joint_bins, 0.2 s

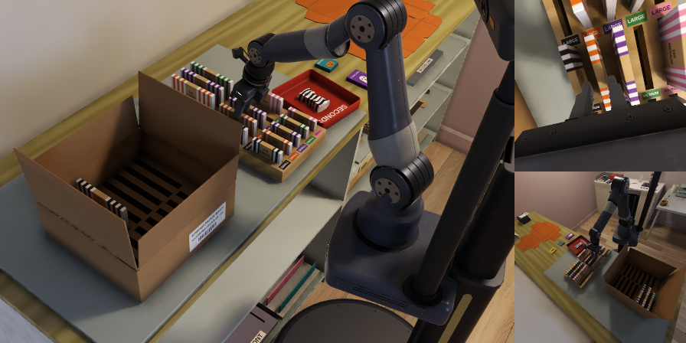R joints 20 29 92 2 43 -7, 516 -159 124, 26 -7 -96, -24 -97 0, 25. Torso joints 582. Base. Camera 66 1012 1121, 23 -68 -70, -93 -37 6

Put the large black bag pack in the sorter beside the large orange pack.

118 117 117 124 150 140 58 128 128 128 128
